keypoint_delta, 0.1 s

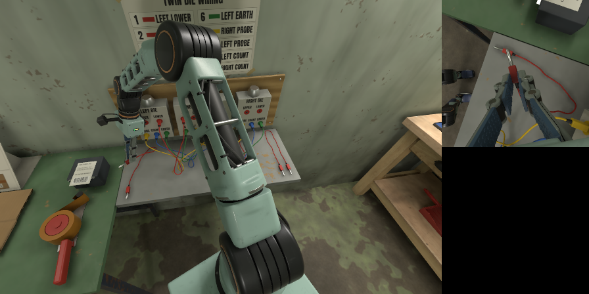R -352 590 486, -23 95 -21, -69 -1 72, 12. Camera 749, 0 74 67, 100 0 0

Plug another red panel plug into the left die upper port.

R514473509473500523501500514
